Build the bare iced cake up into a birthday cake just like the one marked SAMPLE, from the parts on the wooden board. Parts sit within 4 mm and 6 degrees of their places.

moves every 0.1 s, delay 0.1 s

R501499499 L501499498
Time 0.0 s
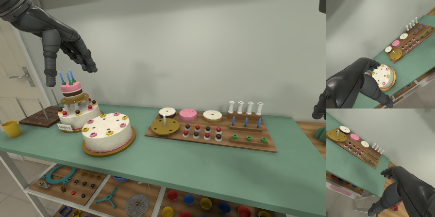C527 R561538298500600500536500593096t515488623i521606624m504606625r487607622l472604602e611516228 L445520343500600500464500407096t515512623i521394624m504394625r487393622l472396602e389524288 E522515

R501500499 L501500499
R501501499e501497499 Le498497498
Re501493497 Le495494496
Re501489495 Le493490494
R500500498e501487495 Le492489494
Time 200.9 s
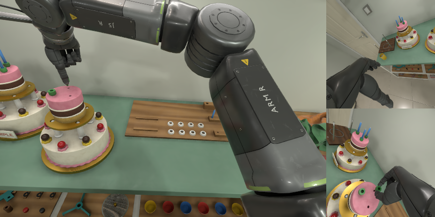C536 R433555355500600500451500587005t515532624i516559625m507544565r490542558l479541552e525517325 L367530257501600500557500418096t515512623i521394624m504394625r487393622l472396602e382527173 E465530

R502503500
R502504500
R502503500
R501503499
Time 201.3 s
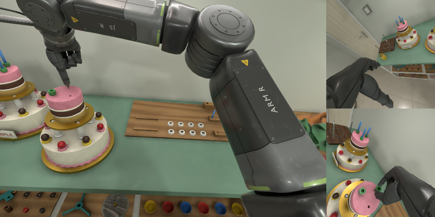C536 R434557355500600500451500587005t515532624i516559625m507544565r490542558l479541552e525517325 L367530257501600500557500418096t515512623i521394624m504394625r487393622l472396602e382527173 E465530

R501504499
R502505499
R502505499
R502503499
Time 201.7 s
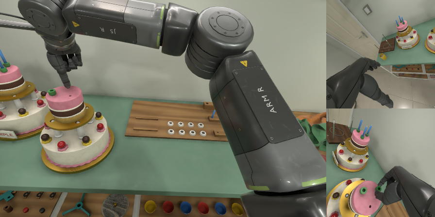C536 R434559355500600500451500587005t515532624i516559625m507544565r490542558l479541552e525518326 L367530257501600500557500418096t515512623i521394624m504394625r487393622l472396602e382527173 E465530

hold
R501500500
hold
hold
Rt501506499i501495499r500501500
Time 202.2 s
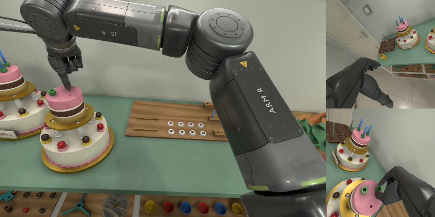C536 R434560355500600500451500587005t515532624i516559625m507544565r490542558l479541552e525518326 L367530257501600500557500418096t515512623i521394624m504394625r487393622l472396602e382527173 E465530

Rt500502500i500498500
Rt500499500i500500499r500499500
Rt500499500i500501500r500499500
Rt500498500i500502500
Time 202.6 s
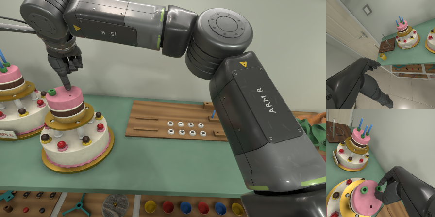C536 R434560355500600500451500587007t515531624i516560625m507544565r490541558l479541552e525518326 L367530257501600500557500418096t515512623i521394624m504394625r487393622l472396602e382527173 E465530

Rt500498500i500502500
Rt500495500i499505500m500500501r500500501l500500501
Rt500497500i499505500m500498503r500500503l500499504
Rt500498500i499504500m500497504r500500504l500499503
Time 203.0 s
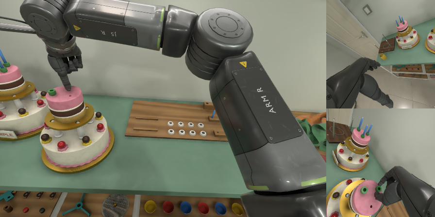C536 R434560355500600500451500587012t515527624i515564625m507544565r490541558l479541553e525518326 L367530257501600500557500418096t515512623i521394624m504394625r487393622l472396602e382527173 E465530

Ri500502500m499500507r500500502l500500503
R502497499m499502505r500500502l500500503
R502486499500501500500m500501504r500500502l500500502
R505475500500502500500t500499500i500501500l500500502
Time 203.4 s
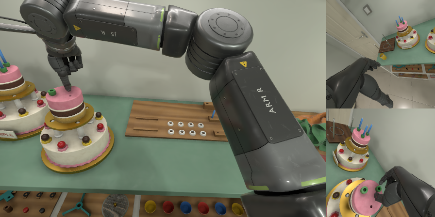C536 R434559355500600500451500587014t515526624i515568625m506543572r490541562l478540557e525518325 L367530257501600500557500418096t515512623i521394624m504394625r487393622l472396602e382527173 E465530

R525481502500504500500m500500502r500500502
R549497504500506500500l500499501e543492506
R567512506500509500500r500500502
R573518506500510500500l501499501
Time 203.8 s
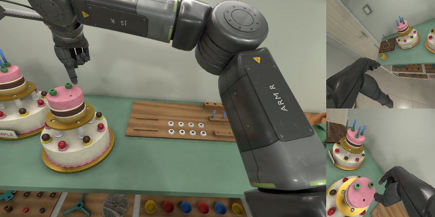C536 R446555356500600500457500590016t515526624i515569626m506543574r490541564l478540559e540515327 L367530257501600500557500418096t515512623i521394624m504394625r487393622l472396602e382527173 E465530

R572522506500511500500r500499501
R571523506499512500500
R572523506499514500500
R572522505499514499500
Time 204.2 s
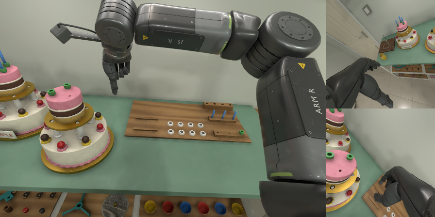C536 R474564359499600500471500596016t515526624i515569626m506543574r490540566l479539560e564520328 L366530257501600500557500418096t515512623i521394624m504394625r487393622l472396602e382527173 E465530

R573522505500515499500e556520491
R572522506500515499500e554521487
R572523506500515499500
R572523506500515499500
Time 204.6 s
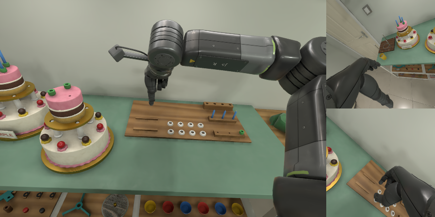C536 R502573361500600500491500600016t515526624i515569626m506543574r490540566l479539560e586529324 L366530257501600500557500418096t515512623i521394624m504394625r487393622l472396602e382527173 E465530

R571523506500515500500
R571522506499515500500
R572522506499515499500
R572522505500515499500
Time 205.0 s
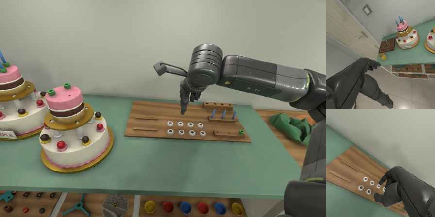C536 R530582363499600500512500599016t515526624i515569626m506543574r490540566l479539560e605547314 L366530257501600500557500418096t515512623i521394624m504394625r487393622l472396602e381527173 E465530

R570523505500514499500
R571523505500513499500
R570522506500512499500e521546462
R571522506500511499500
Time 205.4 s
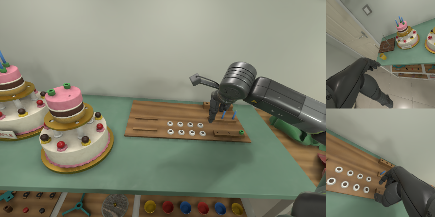C536 R558592366499600500530500595016t515525624i515569626m506543574r490540566l479539560e617565299 L366530257501600500557500418096t515512623i521394624m504394625r487393622l472396602e381527173 E465530

R569522506500510500500
R565521505500509499500e510529465
R549519504500506499500e506521474
R531516502501503499500e503514482
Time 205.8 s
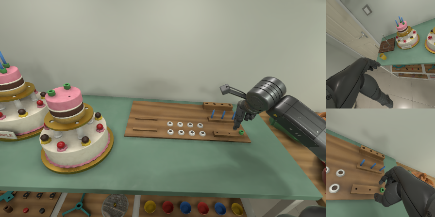C536 R585601368499600499543501590016t515526624i515569626m506543574r490540566l479539560e621578285 L366530257500600500557500418096t515512623i521394624m504394625r487393622l472396602e381527173 E465530

R514510501
hold
hold
hold
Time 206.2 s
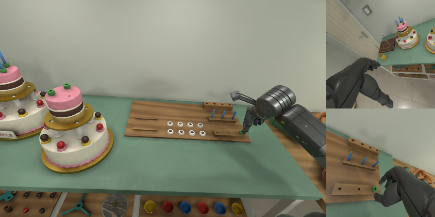C536 R591604369500600500544500590016t515525624i515569626m506543574r490540566l479539560e621579283 L366530257500600500557500418096t515512623i521394624m504394625r487393622l472396602e381527173 E465530

hold
hold
R498499500
R497499500
hold
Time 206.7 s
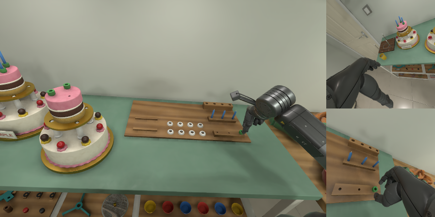C536 R590604369500600500544500590016t515525624i515569626m506543574r490540566l479539560e621579283 L366530257500600500557500418096t515512623i521394624m504394625r487393622l472396602e381527173 E465530

hold
hold
R500508501t500503500i500496500
R500515501t500504499i500496499m500500499l500500499
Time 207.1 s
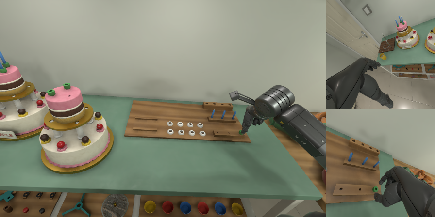C536 R590604369500600500544500590016t515526624i515569626m506543574r490540566l479539560e621579283 L366530257500600500557500418096t515512623i521394624m504394625r487393622l472396602e381527173 E465530

R500514501t500502500i500498500m500501500l500501500
R500507501t500504500i500495500l500501500
Ri500496500m500500501l500500501
Rt500504500i500495500l500499500
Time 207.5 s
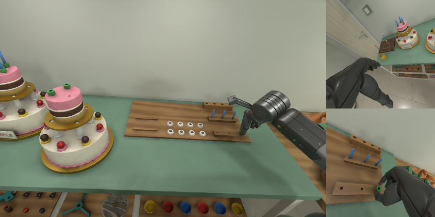C536 R590609369500600500544500590009t515530624i515564626m506544574r490540566l479540560e621579282 L366530257500600500557500418096t515512623i521394624m504394625r487393622l472396602e381527173 E465530

Rt500504500i500495500
Rt500504500
Rt500503499i500497499m500500499
Rt501506498i501493497m500500497r500500497l501501498
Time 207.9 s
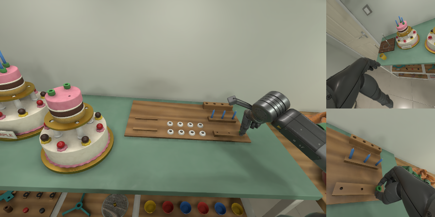C536 R590609369500600500544500590005t515532625i515561626m506543575r491540566l479539560e621579282 L366530257500600500557500418096t515512623i521394624m504394625r487393622l472396602e381527173 E465530

Rl501500497
R500492499t500508498i501492498m500500497r500500497l501500497e499502501
R500481499m500500497r500500497l500500497e498500505
R489471498500497500500m500500497e498495510
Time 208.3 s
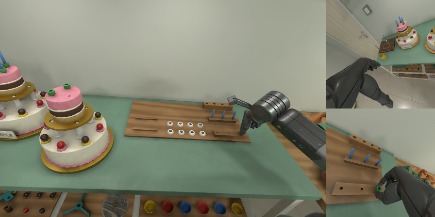C536 R590608369500600500544500590004t515532624i516560625m506544571r491540562l479539556e621580283 L366530257500600500557500418096t515512623i521394624m504394625r487393622l472396602e381527173 E465530

R470466496499493500500t501508498m500500497r499500497l500500498e497488518
R451467493499490500500e495482525
R437471491500488500500m500500497r500501498l500501498e493474530
R431475489500486500500e490469533
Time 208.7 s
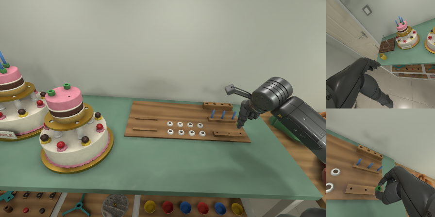C536 R577595367500600500535500594004t515533624i516560626m507544568r490540559l479539554e619573292 L366530257500600500557500418096t515512623i521394624m504394625r487393622l472396602e381527173 E465530

R429476488500484500500e488464534
R430476489500483500500m500501498r499501499l500501499e483460535
R430476489499482501500
R429475489499481501500
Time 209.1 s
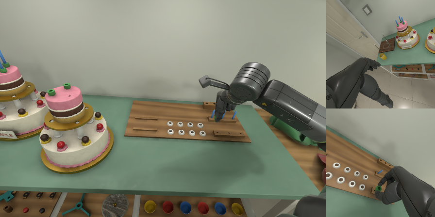C536 R549586363501600501514499599005t515533624i516560626m507545565r490541558l478541552e613557306 L366530257500600500557500418096t515512623i521394624m504394625r487393622l472396602e381527173 E465530

R429475489499480501500
R429476489500480501500e466453528
R429475489500479501500
R429475489500479501500
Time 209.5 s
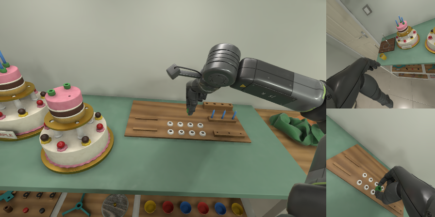C536 R521577358501600500487500599005t515533624i516560626m507545565r490541558l478541552e599538318 L366530257500600500557500418096t515512623i521394624m504394625r487393622l472396602e381527173 E465530

R429475488500479501500
R430475489500480501500
R430475489500481501500e449469514
R429475489500481501500e447470510
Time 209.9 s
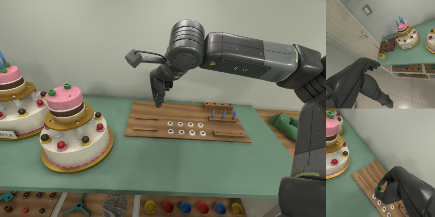C536 R493567354501600500460501592005t515533624i516560626m507545565r490541558l478541552e579524325 L366530257500600500557500418096t515512623i521394624m504394625r487393622l472396602e382527173 E465530

R430475489500482501500
R430475489500483502500
R430475489500485502500
R431476490501487501500
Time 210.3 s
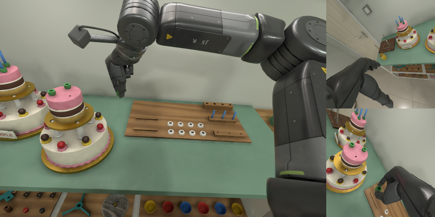C536 R465558349501600499439501579005t515533624i516560626m507545565r490541558l478541552e556516328 L366530257500600500557500418096t515512623i521394624m504394625r487393622l472396602e382527173 E465530

R433478490501488501500e440490495
R446488491500491502500e450494494
R467504495
R486511499
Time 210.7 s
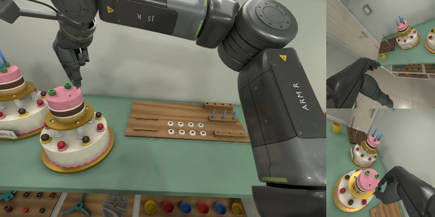C536 R441552345501600499428501570005t515533624i516560626m507545565r490541558l478541552e537513326 L366530257501600500557500418096t515512623i521394624m504394625r487393622l472396602e382527173 E465530

R498508501
hold
hold
R501499499
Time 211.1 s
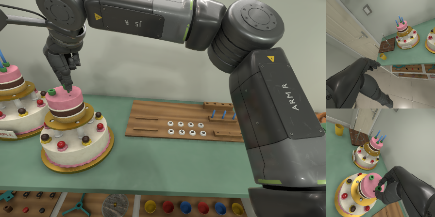C537 R439555345500600499428500570005t515533624i516560626m507545565r490541558l478541552e536514326 L367530257500600500557500418096t515512623i521394624m504394625r487393622l472396602e382527173 E465530

hold
hold
hold
hold
R503499500
